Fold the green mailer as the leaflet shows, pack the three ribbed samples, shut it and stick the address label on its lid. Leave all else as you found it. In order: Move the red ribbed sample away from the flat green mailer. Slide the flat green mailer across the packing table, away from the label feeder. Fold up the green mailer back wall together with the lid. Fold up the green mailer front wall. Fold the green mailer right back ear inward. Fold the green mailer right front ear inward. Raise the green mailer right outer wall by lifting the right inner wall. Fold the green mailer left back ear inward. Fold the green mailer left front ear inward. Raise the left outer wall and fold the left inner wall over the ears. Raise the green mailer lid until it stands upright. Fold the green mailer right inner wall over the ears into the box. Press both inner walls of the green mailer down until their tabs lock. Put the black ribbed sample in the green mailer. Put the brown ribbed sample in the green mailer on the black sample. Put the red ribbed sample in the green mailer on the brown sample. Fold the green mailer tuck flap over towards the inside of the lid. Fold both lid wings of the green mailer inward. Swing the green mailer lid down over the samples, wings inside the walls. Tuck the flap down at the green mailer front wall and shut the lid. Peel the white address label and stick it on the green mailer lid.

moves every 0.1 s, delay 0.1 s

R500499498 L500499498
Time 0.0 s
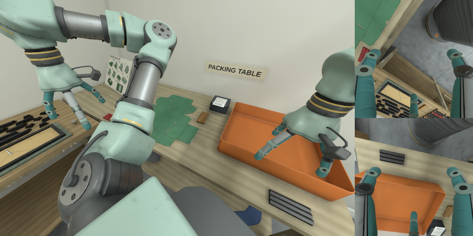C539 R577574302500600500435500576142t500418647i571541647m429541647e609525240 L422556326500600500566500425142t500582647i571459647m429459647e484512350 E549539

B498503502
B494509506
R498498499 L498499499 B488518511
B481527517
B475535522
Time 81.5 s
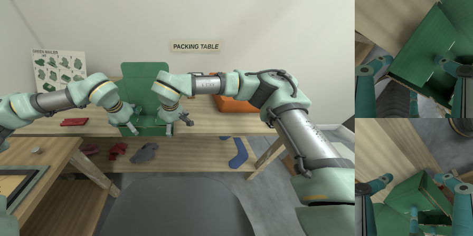C542 R493595346500594534407513466099t500444647i549528646m449530646e563540323 L445597347500593536533466588097t500557647i549472647m451471646e381549297 E500542

R497506518490498497500 L506505496490474496500
R498508518489499496500m502499500 L505507496488473497500t500498500
R501509514487499495500m502499501 L501509498486478500500
R504511510486500494500 L498511499485485502500i496499499
R507513506485501494500 L495513500485492504500
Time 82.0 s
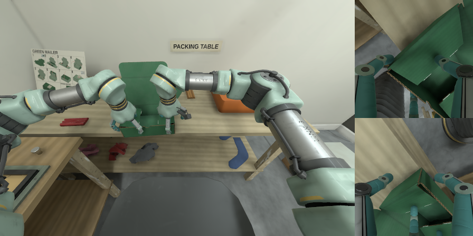C542 R492598352505598521408512462097t500444647i549528646m451529646e557541323 L445599345494598521504479598096t500557647i549474647m451471646e387550302 E500542

R508515504485501494500m502498500 L493514501485496504500
R509516502486501496500 L493515501485498504500i498498500
R510516501488501497500 L492515502487498503500i502499500
R512511500492501498500m502498500 L490510501491498502500i503499500
R515506499 L487505500495499501500
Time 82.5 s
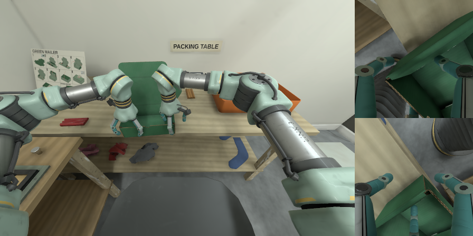C542 R495604353511599501409510461097t500443647i549528646m451529646e553543324 L443605345489599501499499600095t500555647i546472646m451471646e391550305 E500542

R518501499498501499500m501497500 L484500499
R518499499m502497501 L482499499
R519497500 L481498499m501502501
R520498500m507490501 L480498499
R516501500m512485502 L484501499
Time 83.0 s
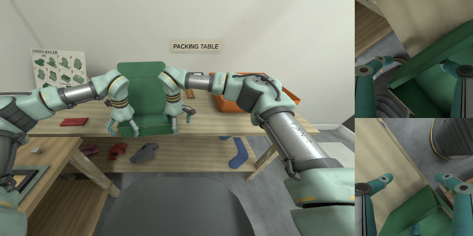C542 R501605353511599498409509460107t500444647i549528646m442544644e559543323 L436606345489599498501502600096t500556647i548472646m451472647e388549303 E500542

R512504502m516479502 L490503501m501501500
R508504510m519476502 L494504509t500499500
R507503520m520472502 L495503519
R507503528m521470501 L494503528
R507502532m521468501 L494503532
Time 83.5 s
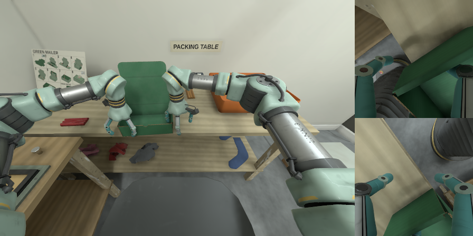C542 R502605358510599499409509459105t500444647i549528646m447543644e558544324 L435606350489599499502501600096t500556646i548472646m451472647e389550304 E500542

R507502534m521467500 L494503533
R506502532m520466499 L495502531
R501502522m519466498 L500502521m502502500
R496501509m517468498 L505501509
R490500500m515470497 L510501499
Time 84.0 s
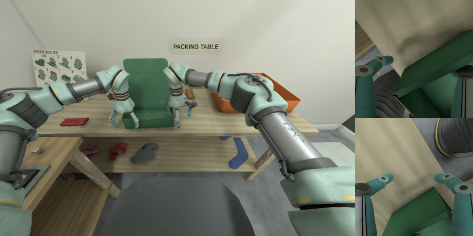C542 R502606368510599498409509459095t500444647i549528646m455529646e549544324 L436607360489599499502501600096t500556646i548472646m451471646e395549308 E500542

R489499495m511474497 L513501495
R492499496m509481497 L511501495
Rm503487497
R499497498m500495499 Lt500498501
Rm497500500 Lm500501500
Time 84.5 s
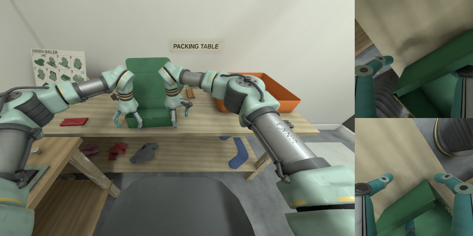C542 R498606366512599498408510461086t500443647i549528646m461505645e546544323 L439607359488599498500501600096t500557647i548472646m452472647e397549309 E500542

Rm495505501
Rm494508501 Lt500498500
Rm494510501
Rm494513501 Lm499500500
Rm496513500 L501498498
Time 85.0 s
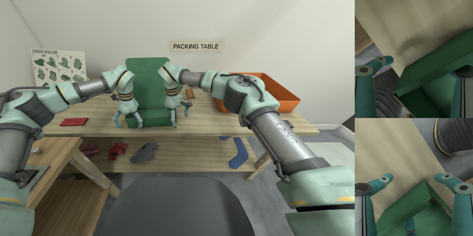C542 R498606366512599498408510461092t500443647i549528646m454515646e546544323 L439607359488599498499502600095t500555647i548472646m452473647e397549309 E500542

Rm499511500
Rm500506500
Lt500500499
Lt500501499
Lt500501500m500499500
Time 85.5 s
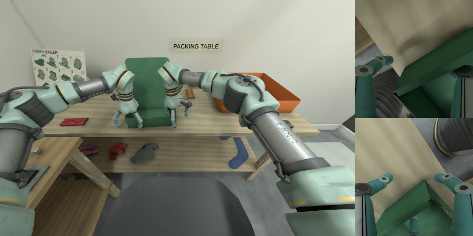C542 R498606366512599498408510461096t500444647i549528646m452527647e546544323 L439607359488599498499502600095t500555646i548472646m452473647e397549309 E500542

hold
R503493499505499502500 L504493496506499499500
R506484498514496505500 L509483491515498496500
R509472498521493508500 L512472487522496494500
R511461498521492510500 L510461487522495492500
R514457500516493510500 L503457490517496492500
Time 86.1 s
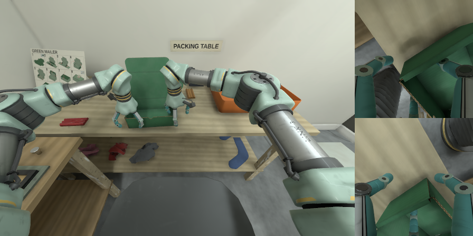C542 R500599367505598517410511458096t500444647i549528646m452527647e559541323 L442600356493598517495483598095t500556647i548472646m452472647e390549304 E500542

R521466502509496507500 L490466494
R525481503 L481481496503499497500
R520496503 L483496498
R512504501 L491504499
R505509499 L497508499
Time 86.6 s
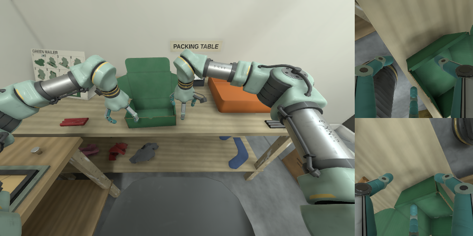C542 R507591368498597525411509455096t500444647i549528646m452527647e571538321 L437593355498597524492476597095t500556647i548472646m452472647e383547299 E500542

R502510499 L500510499
R501511499 L501511498
R501511499 L501510498
R501510499 L501509499
Rm503500501
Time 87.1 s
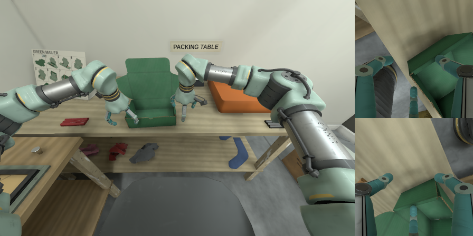C542 R507594369496596526411509455099t500444647i549528646m448529646e572541323 L437595356498596527492473596097t500558646i548472646m452472647e383549299 E500542

hold
Rm506499501 Lt500497500
Lt500497501
Rm508498502 Lt500497501
R502506499m508497502 L500507499t500497501
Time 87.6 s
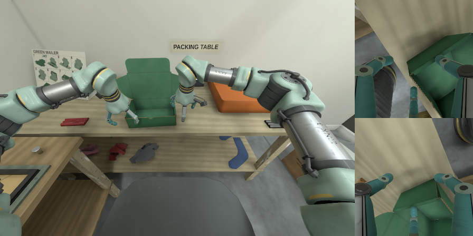C542 R507595369496596526411508455099t500444647i549528646m448530646e572541323 L437595356498596528491472596096t500557646i548472646m452472647e383550299 E500542

R502510499m509497502 L500511499t500496501
R502513499m509496502 L500514499
R502514499m510496501 L500515499
Rm511496502 Lt500495501
Rm513496502
Rm514496502 Lt500494501
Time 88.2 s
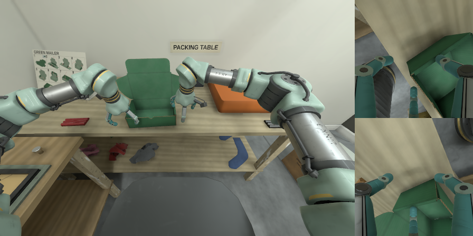C542 R506595370495596527411508455099t500444647i549528646m447529646e572542323 L437596357498595530492470595097t500558646i548472646m452472647e382551300 E500542

Lt500493501
Rm515496502
R502512500m516495502 L500514500493500500500t500493502
R502515500m517495502 L500517500t500492502
R502519500 L500521500
